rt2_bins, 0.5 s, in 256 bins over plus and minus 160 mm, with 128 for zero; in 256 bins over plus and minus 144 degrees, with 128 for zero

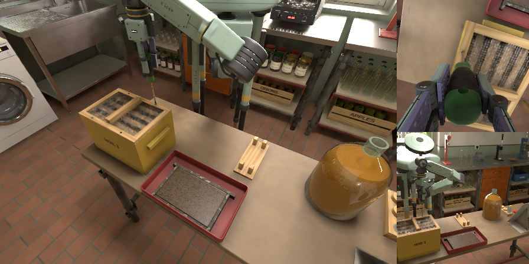R 455 -252 365, 0 -1 -100, 99 -15 0, 31. Base. Camera 1078 -5 686, -70 -9 -71, -12 99 -1

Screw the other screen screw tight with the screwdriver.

0 129 127 128 128 128 73 224 128 128 128
